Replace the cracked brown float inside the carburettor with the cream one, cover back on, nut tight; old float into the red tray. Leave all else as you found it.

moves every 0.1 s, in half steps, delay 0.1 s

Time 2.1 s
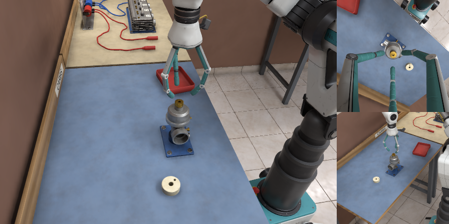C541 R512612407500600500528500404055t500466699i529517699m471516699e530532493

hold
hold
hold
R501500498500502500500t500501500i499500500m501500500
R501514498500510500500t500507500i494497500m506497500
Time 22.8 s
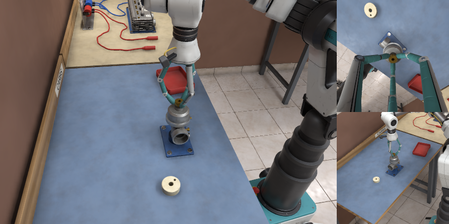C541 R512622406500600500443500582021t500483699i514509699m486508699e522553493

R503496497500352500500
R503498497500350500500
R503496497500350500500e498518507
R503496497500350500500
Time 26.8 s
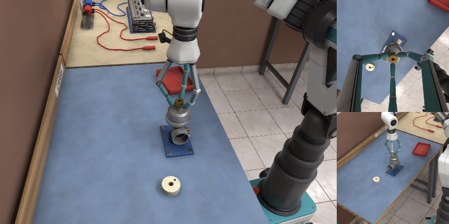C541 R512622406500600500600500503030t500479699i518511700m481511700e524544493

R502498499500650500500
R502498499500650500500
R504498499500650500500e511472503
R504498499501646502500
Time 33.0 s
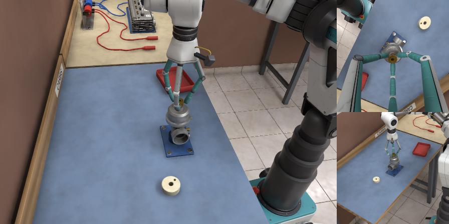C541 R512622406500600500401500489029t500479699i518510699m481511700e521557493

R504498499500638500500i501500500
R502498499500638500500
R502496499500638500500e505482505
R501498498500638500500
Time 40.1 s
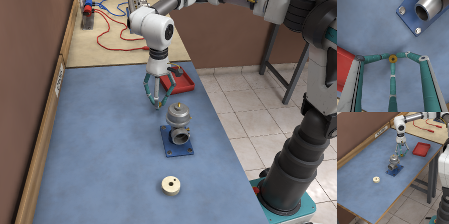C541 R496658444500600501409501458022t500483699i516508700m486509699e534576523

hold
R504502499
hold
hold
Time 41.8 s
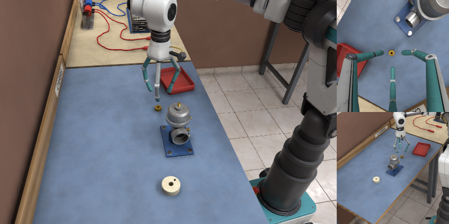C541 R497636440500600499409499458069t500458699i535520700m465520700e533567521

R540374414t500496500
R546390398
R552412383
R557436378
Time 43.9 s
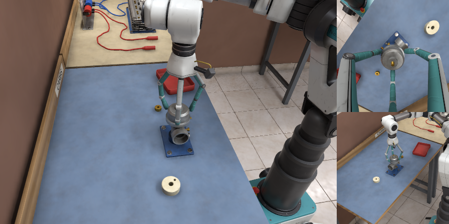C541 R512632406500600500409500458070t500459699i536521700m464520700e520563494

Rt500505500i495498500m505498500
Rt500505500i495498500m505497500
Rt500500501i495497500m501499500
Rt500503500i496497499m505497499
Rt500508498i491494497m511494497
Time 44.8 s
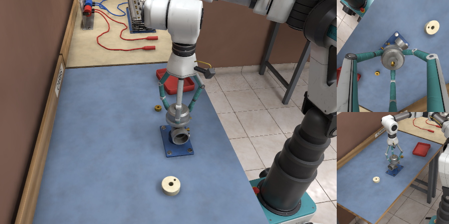C541 R512632406500600500409500458061t500464699i532519699m468519699e520563494

R503438497
R501418498
R498408499
R485410498
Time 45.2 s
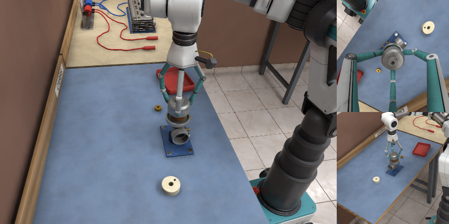C541 R512622406500600500409500458061t500464699i532519699m468519699e521559494

R454422498
R418440498
R385470497500502500500e495488474
R368504498
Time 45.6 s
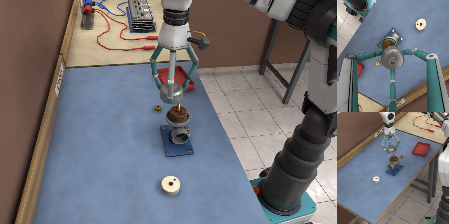C541 R502612405500600500409500459061t500464699i532519699m468519699e521555491

R366542498501504502500
R377574499501504502500
R396602500
R415620499501504502500
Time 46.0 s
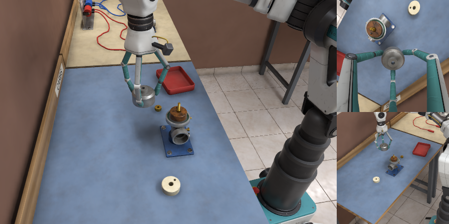C541 R482621405501600500408501460061t500464699i532519699m468519699e519559486

R437632499
R454634498501504504500
R473626499
R484612500501504502500
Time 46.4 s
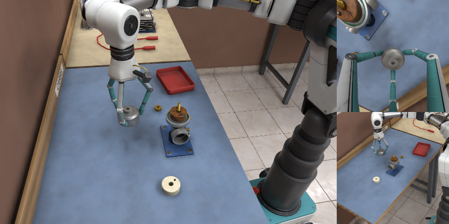C541 R473641405501600500407501462061t500464699i532519699m468519699e517569482

R494594500
R498578499
R499560498
R501542498
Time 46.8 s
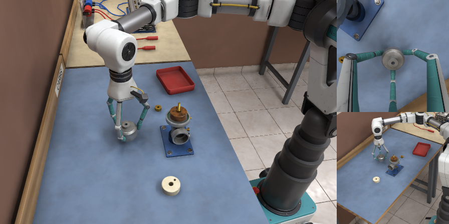C541 R472654405501600501407501463061t500464699i532519699m468519699e517574482

R504524499
R504510499499500502500
hold
hold
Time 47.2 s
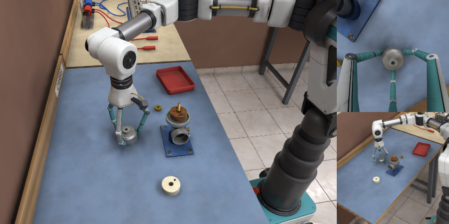C541 R472659405500600500407500463061t500464699i532519699m468519699e517577482

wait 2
Rt500505499i493496499m507495499
Rt500501500i500500501m500500501
Rt500499500i501500500m499500500
R502494499t500498500i501501500m499501500
R502478499t500498500i501501499m499501499
R502456499t500497500i502501500m498501500
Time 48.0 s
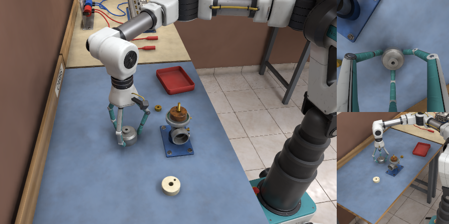C541 R472658405500600500407500463066t500461699i534520699m466520700e517577482

R504424499t500495500i504502500m495502500e497462497
R506398498
R516374498
R531360498
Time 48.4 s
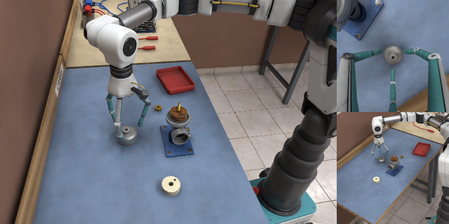C541 R472645405499600500407499463075t500456699i538522699m462522700e517570483

R554358499
R575364500
R599380499501500498500
R616398500
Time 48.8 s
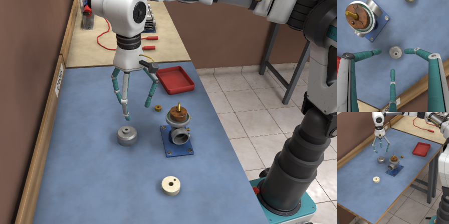C541 R481624405499600500407499463075t500456699i538522699m462522700e518560486

R631422500
R637446501e514472534
R631474500
R615502501
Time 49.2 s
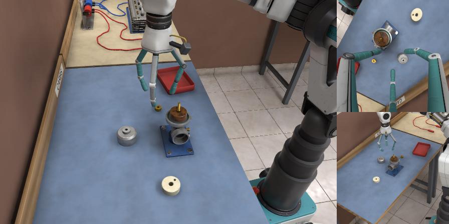C541 R501614405499600500407499463075t500456699i538522699m462522700e520555491

R585532501
R554556499
R529574500
R513582501
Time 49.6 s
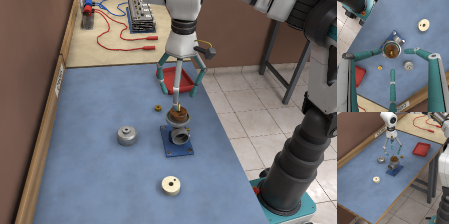C541 R512621406500600500407500463075t500456699i538522699m462522700e521558493

R506574498
R504560499
R503538497
R504520499
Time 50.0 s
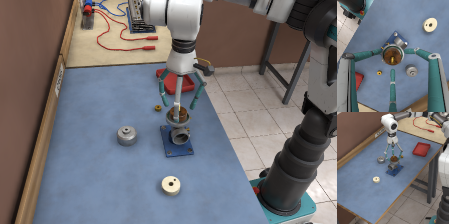C541 R512632406500600500407500463075t500456699i538522699m462522700e520563494

hold
hold
hold
hold
Rt500505500i496497500m505497500
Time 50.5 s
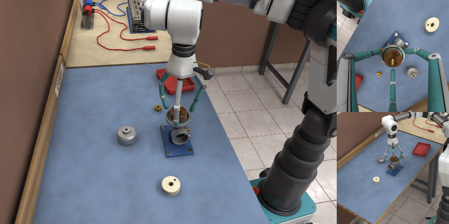C541 R512633406500600500407500463075t500456699i538522699m462522700e520564494

hold
Rt500505500i496498500
Rt500504500i496498500m505497500
Rt500504500i496498500
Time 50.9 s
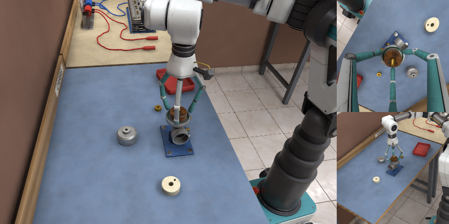C541 R512633406500600500407500463063t500462699i533519699m467519700e520564494

Rt500504500i496498500m505497500
Rt500504500i496498500m505497500
Rt500504500i496497500m505497500
Rt500504500i496497500m505497500
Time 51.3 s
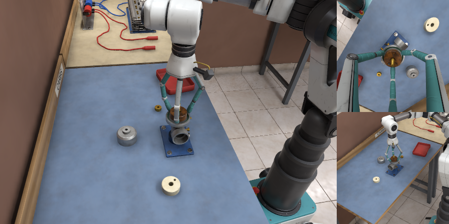C541 R512633406500600500407500463051t500468699i528516700m473515700e520564494

Rt500504500i496497500m501500500
Rt500501500i497499499m504498499
Rt500505499i492496498m509495497
Rt500508498i489494497m513492496
Rm512493497
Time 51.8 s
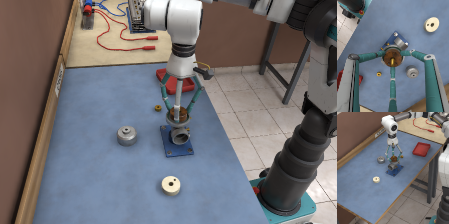C541 R512633406500600500407500463048t500469699i527515699m474515700e520564494

R503490497
R503474497
R501450498e504470499
R503422497e505462503
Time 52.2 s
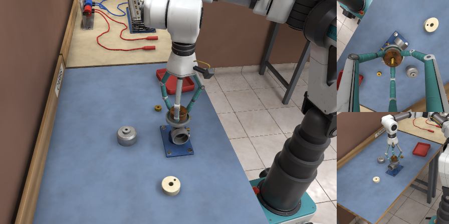C541 R512630406500600500407500463048t500470699i526515699m474515699e520563494

R502406501e507456502
R504402505e507460504
R503416524500504500500e513468523
R503440553500508500500e520482550
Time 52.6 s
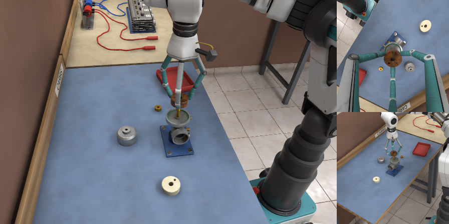C541 R512616407500600500407500464047t500470699i526515699m475515699e521556494

R503466591500514500500e532498584
R499484623501518502500e547512614
R501502643500522500500e559522629
R501512651502526499500e572526638
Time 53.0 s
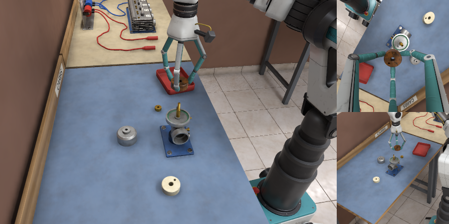C541 R512613423500600500404500471047t500470699i526515699m475515699e527556509

R502524653502526499500e582528635
R501532651502528499500
R503538649502528499500
R503542649502528499500
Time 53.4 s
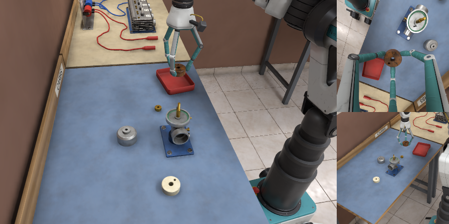C541 R511617446500600500401500486047t500470699i526515699m475515699e540561529

R502550647502528499500
R501558645500528500500
R502568639500526500500
R502578632502526499500
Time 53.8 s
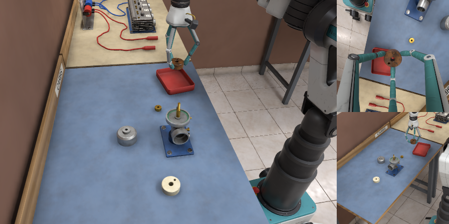C541 R511625466500600500400500499047t500470699i526515699m475515699e552566541

R503590620502524501500i490493497m511494497
R503602599502522501500
R502604574502516501500
R502594545
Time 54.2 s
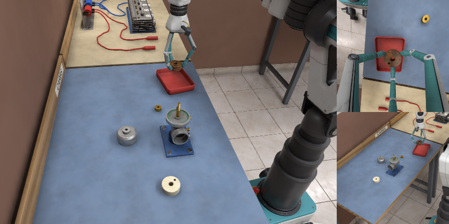C541 R511641486500600500401500512047t500470699i527515699m475515699e569572552

R502572522
R502542508
hold
hold
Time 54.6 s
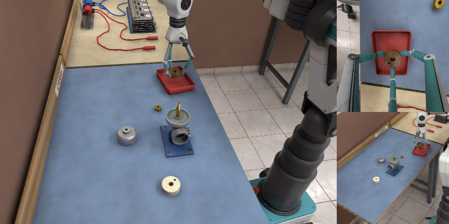C541 R511650489500600501401500514047t500469699i527515699m475515699e571573553

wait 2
R503498497
R503502497
R503506497i490494497m510493497
R502510499
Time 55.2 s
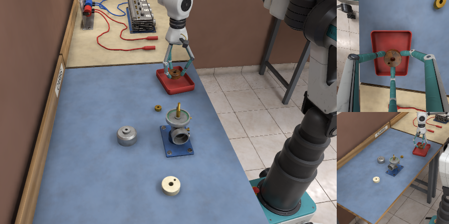C541 R511651489500600501401500514047t500469699i527515699m475515699e571573553

R502512499498500501500
R502514499
R502514499
R503514497
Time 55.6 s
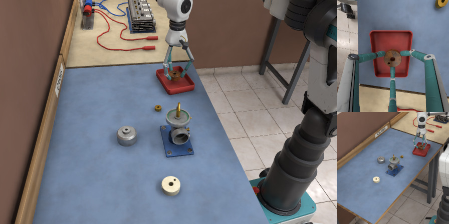C541 R511653489500600500401500514047t500469699i526515699m475514699e572574554

R501512498
R501512498
R501512498
R504514499
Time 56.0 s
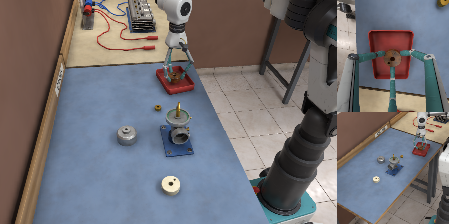C541 R511656489500600500401500514047t500469699i526515699m475514699e572574553

R504514499
R504514499
R502512499
hold
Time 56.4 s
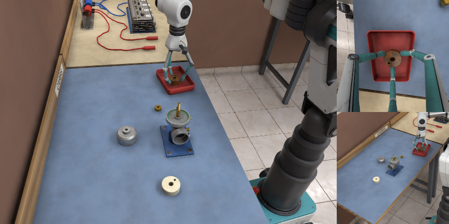C541 R511658489500600500401500514047t500469699i526515699m475514699e571574553

hold
hold
Ri491495498m508495498
Rt500503499i496498499m503498499
Rt500499500i501500500m499500500
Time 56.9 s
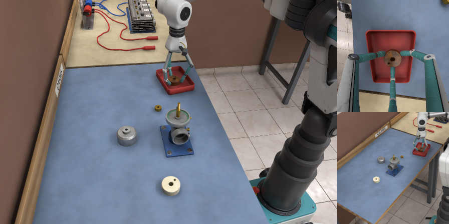C541 R511659489500600500401500514049t500469699i527515699m474515699e571574553

R503494497i501500500m499500500
R503478497t500498500i502501500m499501500
R503456497t500498500i502501500m498501500
R502426491t500496500i504502500m496502500
R501400483t500495500i505503500m494504500
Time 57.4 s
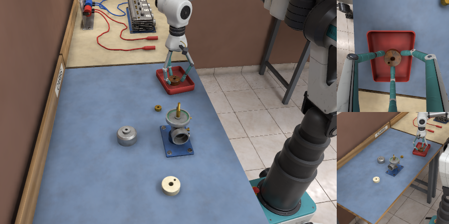C541 R511656489500600500401500514054t500466699i529516699m472516699e572574554

R500384456e469482486
R499378430e447474473
R499384402502498499500
R501396385
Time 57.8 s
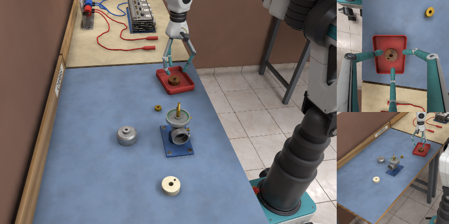C541 R511639482499600499401500514064t500462699i533519699m467519699e565571550

R501408371
R501420363500498500500
R499430357500496500500e398460412
R500438352
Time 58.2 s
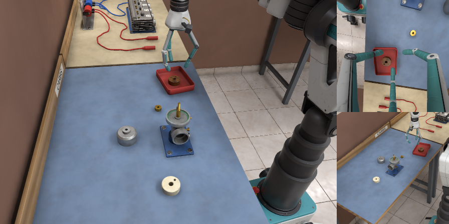C541 R510625463500600500401500513064t500462699i533519699m467519699e549565538

R499446349500496500500
R500454346
R500462344500496500500
R499468342e425466376
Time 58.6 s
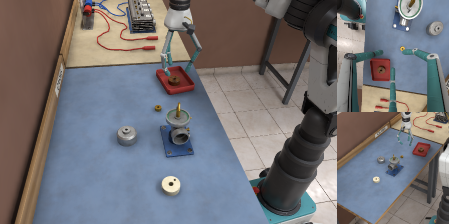C541 R509617440500600501401500511064t500462699i533519699m467519699e533559520

R499474340498496501500
R501482340
R501490340498496501500
R501498340
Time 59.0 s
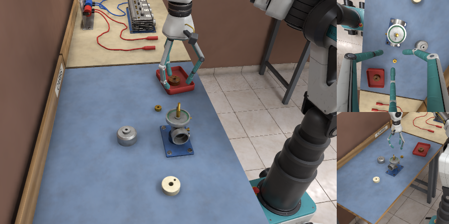C541 R509613416500600501400500509064t500462699i533519699m467519699e523555498

R499508342
R499518342498496501500
R500532346e481504358
R499544349498496501500e488512360
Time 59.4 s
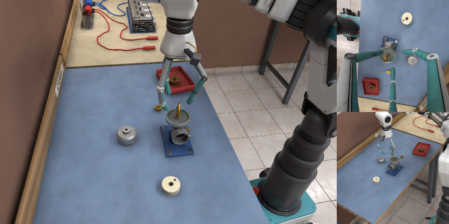C541 R508615391501600501400501508064t500462699i533519699m467519699e518554475

R500562359499496502500
R500582369
R500604390
R500620411498498501500
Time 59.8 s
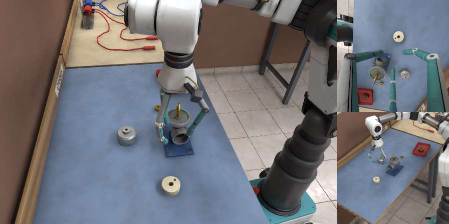C541 R508623372501600501400501506064t500462699i533519699m467519699e517557460

R500630442
R501630466
R502612485499498502500
R504590493
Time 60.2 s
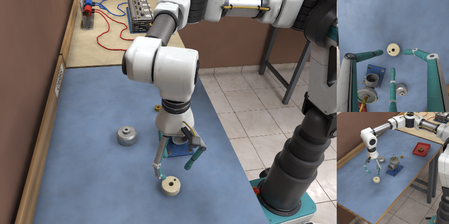C541 R507645360501600500400501505064t500462699i533519699m467519699e517569448

R503556497
R504530499
hold
hold
